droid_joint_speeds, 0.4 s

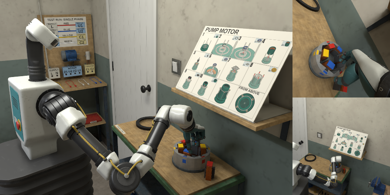R joints 21 51 113 53 -81 -6, 517 -404 126, 10 -15 -98, 92 38 4, 54, tips 15 10 124, 24 79 126, 6 79 125, -10 40 66, -22 40 58. Torso joints 326. Base. Camera -241 -1025 693, 59 74 -33, 78 -63 -1

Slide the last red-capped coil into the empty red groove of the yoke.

[0.21, 0.32, -0.92, 1.03, 0.16, -0.92, 0.48, 0.000, 0.000, 0.000, 0.000, 0.000, 0.000, 0.000, 0.000, 0.000, 0.000, 0.000, 0.000, 0.001, -0.003, 0.005, 0.000, 0.000, 0.000, 0.000]
